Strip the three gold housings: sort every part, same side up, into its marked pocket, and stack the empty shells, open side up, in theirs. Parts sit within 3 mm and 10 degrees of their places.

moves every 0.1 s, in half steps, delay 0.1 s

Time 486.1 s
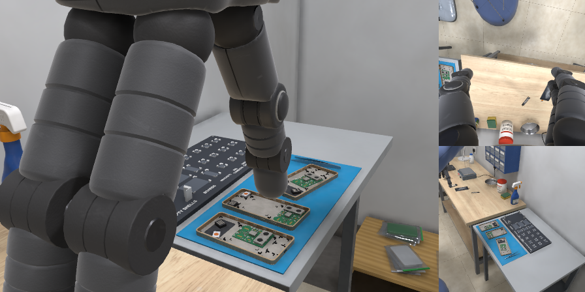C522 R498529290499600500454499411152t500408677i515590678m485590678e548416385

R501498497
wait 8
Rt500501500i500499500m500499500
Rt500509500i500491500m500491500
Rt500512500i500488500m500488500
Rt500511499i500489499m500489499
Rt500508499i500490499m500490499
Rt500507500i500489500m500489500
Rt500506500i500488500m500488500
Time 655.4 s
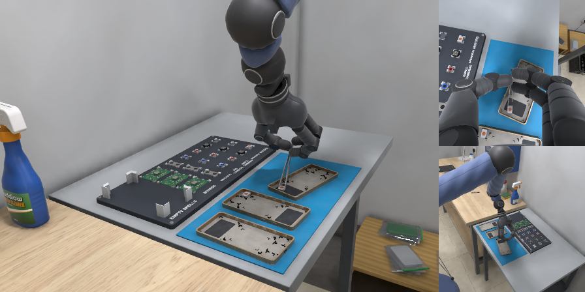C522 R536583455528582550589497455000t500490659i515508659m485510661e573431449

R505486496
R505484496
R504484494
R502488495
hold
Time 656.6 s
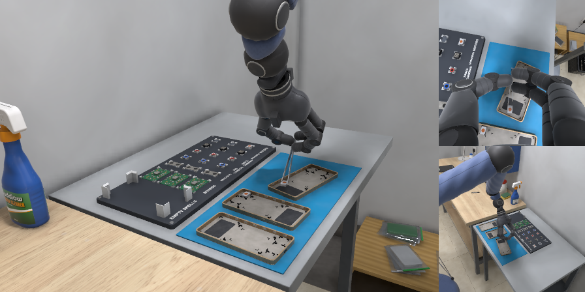C522 R537580455528582550589497455000t500490659i515508659m485510661e574429449

R484482536
R477488558500502500500e512502512
R471492574500504500500e511508514
R470496579501504502500e509516518
R469498582501504502500e504520518
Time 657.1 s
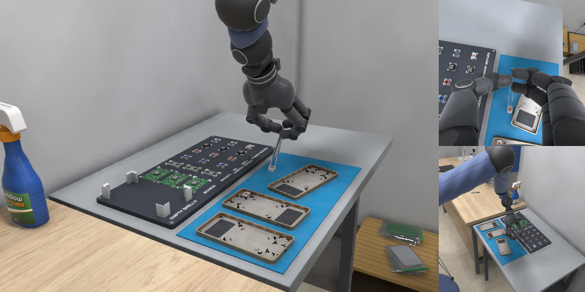C522 R532577470529582549588497453000t500490659i515508659m485510661e578428451

R469498582e498522514
R467496583501504502500
R469496582503504501500
R469496582503504501500
R469498582
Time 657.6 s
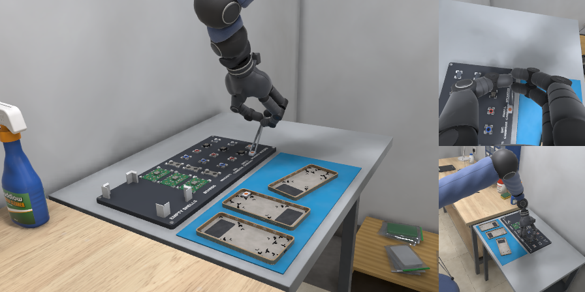C522 R523577493531582548586497449000t500490659i515508659m485510661e578433455

R469496582501502502500
R468498580501504502500i500495497m500492495
R470500577e480550510
R472504567503500501500e483552511
R482508545503500501500e485546510
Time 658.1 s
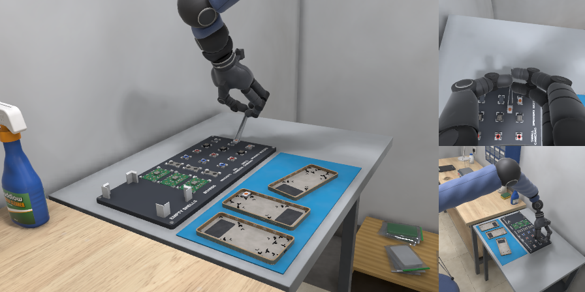C522 R515578516533583546584497446000t500490659i515508660m485510660e575442458

R490508525e487534506
Re491522504
R499498498
hold
hold
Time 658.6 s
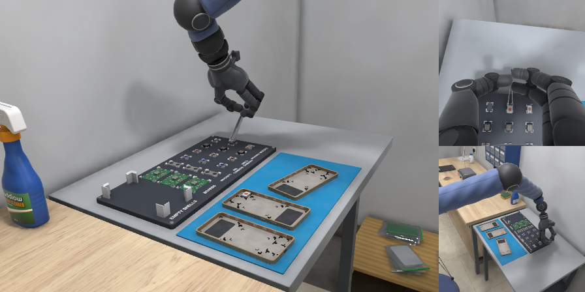C522 R513580521532582547584497446000t500490659i515508660m485510660e574448459

R499502498
R499506498
R501506497
R501504497
hold
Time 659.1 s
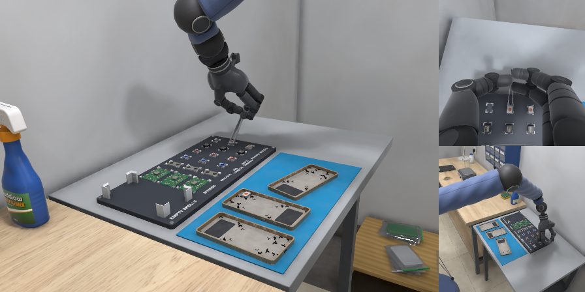C522 R513581521532582547584498446000t500490659i515508660m485510660e573449459

hold
hold
hold
R503498496
hold
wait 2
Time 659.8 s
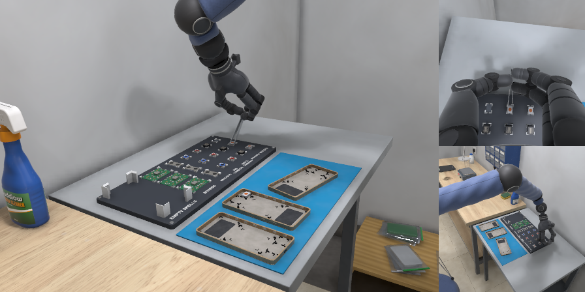C522 R513582521532582547584498446000t500490659i515508660m485510660e573449460

Rt500506497i500497499m500493496
Rt500504497i500498499m500494496
Rt500503498i500499500m500495497
Rm500496497
R502496495t500502499i500499500
Rm500497498
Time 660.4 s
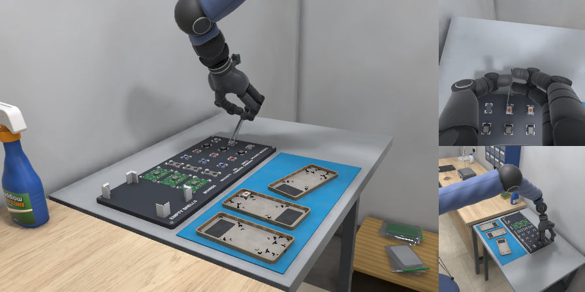C522 R513582521532582547584498446000t500489659i515509660m485509660e573449460

R505496496
Rt500502499i500499499m500498499
R503496496
hold
Rm500499500
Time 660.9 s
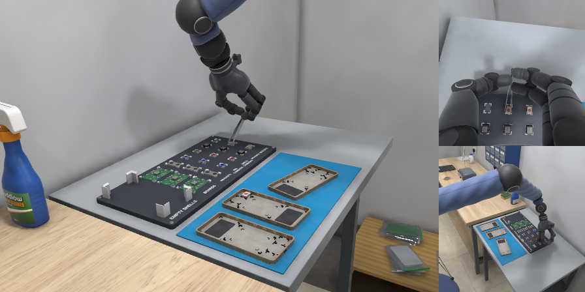C522 R514582521532582547584498446000t500489660i515509660m485509659e574449460

R502496499
R504494500
R505492502
R503488501
R502486499
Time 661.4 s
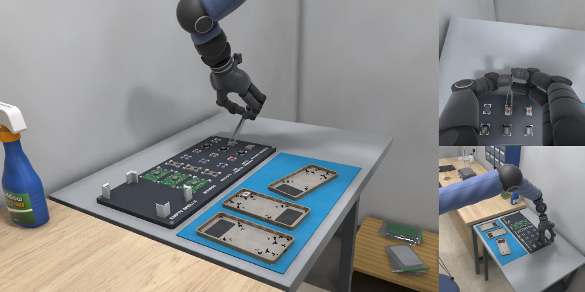C522 R514581521532582547584498446000t500489660i515509660m485509660e575448460

R501486497
R501486497
hold
hold
hold
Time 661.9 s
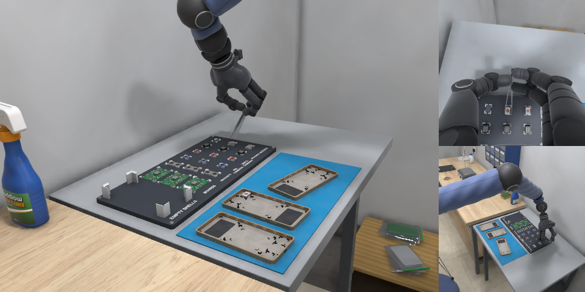C522 R515579522532582547584498446000t500489660i515509660m485509660e575447460

R490498494
R480500487
R480502485
R483504488
R492506493
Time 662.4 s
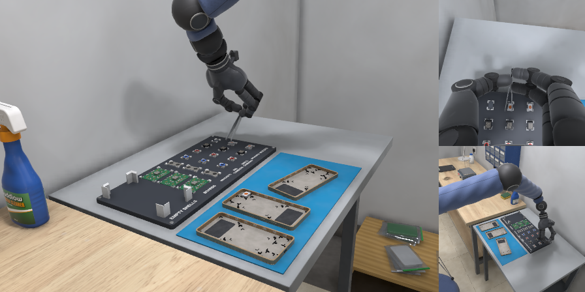C522 R512579520532582547584497446000t500489660i515509660m485509660e573448459

R498508496
hold
R504500498
R504496498
R504496500
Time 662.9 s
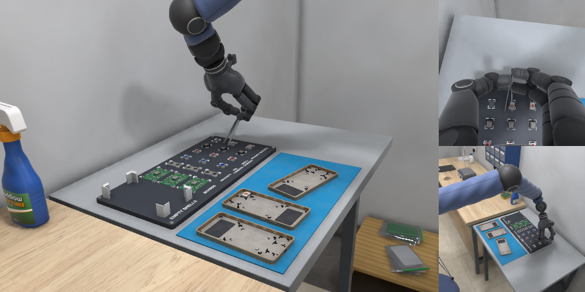C522 R511581520532582547584497446000t500489660i515509660m485509660e572450459

R504496500
R506496499
R504494498
R502490499
R504486498
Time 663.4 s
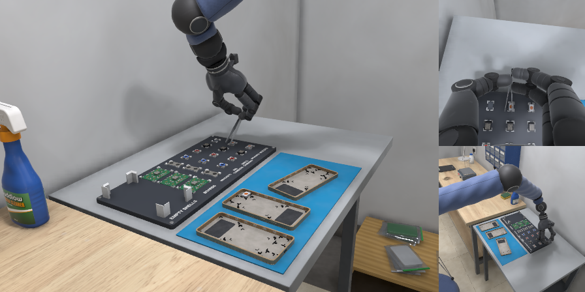C522 R512581521532582547584498446000t500489660i515509660m485509660e573450459

R508482498
hold
hold
hold
R499496498
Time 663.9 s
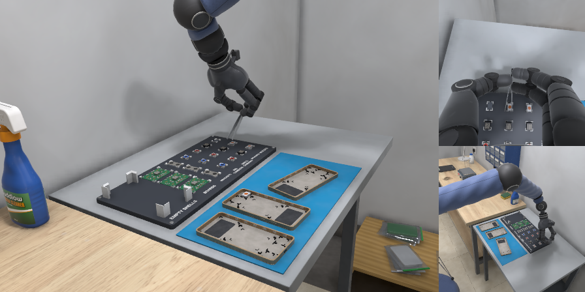C522 R513579521532582547584498446000t500489660i515509660m485509660e574448460

R501494497
R503490488
R503488474
R505490446
R510492420
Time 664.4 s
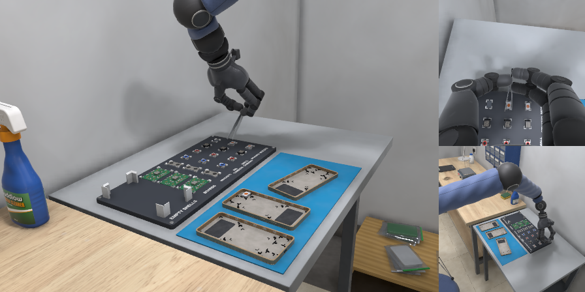C522 R513578519532582547584498446000t500489660i515509660m485509660e574446459

R512494401500502500500
R513496394e487486482
R513498389499504498500
R512498387
R512498387
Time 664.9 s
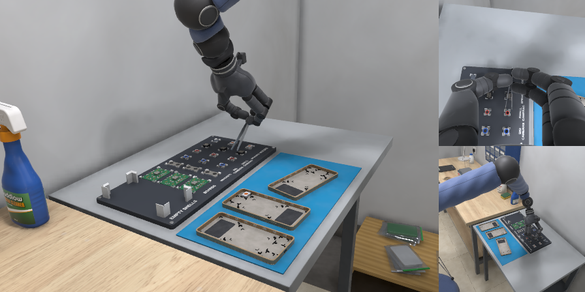C522 R516577493532582547584498445000t500489660i515509660m485509660e574440456

R511496390500502500500e470480461
R512496392500504500500e462468445
R513496389e464480453
R512500396e472498469
R510506411499502498500e468494462
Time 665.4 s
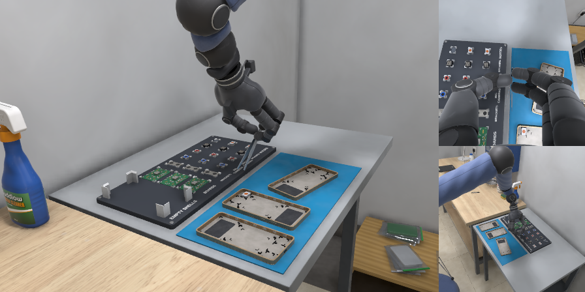C522 R519577464533582547583499444000t500489660i515509660m485509660e567433445

R507510437e467488454
R505510460e475496467
R503508479e488506490
R501502493
hold
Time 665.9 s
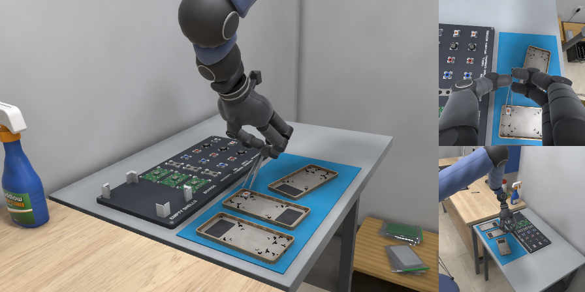C522 R521580449534582547583498444000t500489660i515509660m485509660e561431437

R499498498500502500500
hold
hold
R499504494500502500500
R498510492500504500500
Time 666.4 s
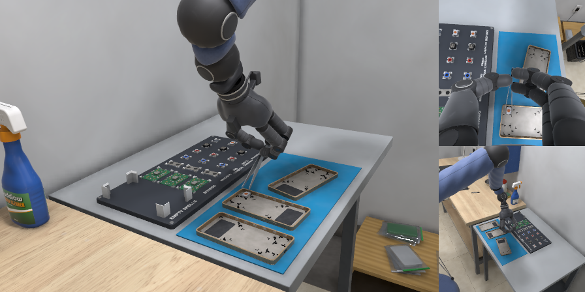C522 R521580449534582546582498443000t500489660i515509660m485509660e561431437

R498514492500504500500
R497512493
hold
R499498498
hold
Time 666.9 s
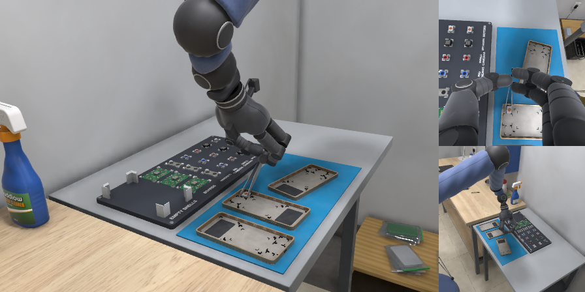C522 R520584448535582545581498441000t500489660i515509660m485509660e559434437

hold
hold
R499498498t500504496i500499499
Rt500506495i500497498m500496498
R499498498t500508494i500495497m500494497
